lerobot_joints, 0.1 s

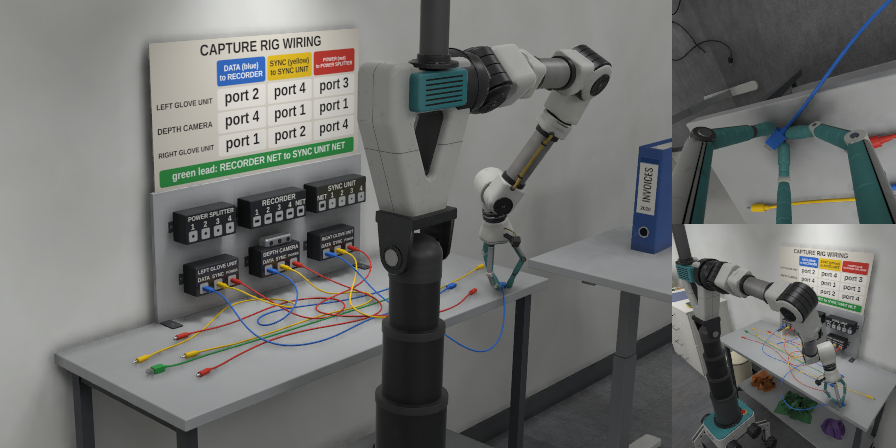R joints 48 93 -109 107 37 -40 8, 262 -660 9, 7 -30 -95, 74 65 -15, 16, tips 0 -18 200, 7 5 195, -14 8 199. Torso joints 485. Base. Camera -1193 1428 843, 68 -69 -26, -71 -70 1
{"j1.pos": 47.9, "j2.pos": 92.9, "j3.pos": -109.4, "j4.pos": 106.8, "j5.pos": 36.9, "j6.pos": -39.6, "j7.pos": 8.0, "grip.pos": 9, "thumb_x.pos": 0.0, "thumb_y.pos": -18.0, "thumb_z.pos": 199.5, "index_x.pos": 6.9, "index_y.pos": 4.8, "index_z.pos": 195.2, "middle_x.pos": -14.4, "middle_y.pos": 8.3, "middle_z.pos": 199.2, "t1.pos": 484.8, "forward.pos": 0.0, "left.pos": 0.0, "turn_left.pos": 0.0}

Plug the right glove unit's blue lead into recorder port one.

{"j1.pos": 47.6, "j2.pos": 92.1, "j3.pos": -109.8, "j4.pos": 105.5, "j5.pos": 36.9, "j6.pos": -39.0, "j7.pos": 8.3, "grip.pos": 12, "thumb_x.pos": 0.0, "thumb_y.pos": -19.2, "thumb_z.pos": 199.4, "index_x.pos": 15.2, "index_y.pos": 9.1, "index_z.pos": 199.1, "middle_x.pos": -10.9, "middle_y.pos": 6.6, "middle_z.pos": 199.2, "t1.pos": 484.4, "forward.pos": 0.0, "left.pos": 0.1, "turn_left.pos": 0.0}
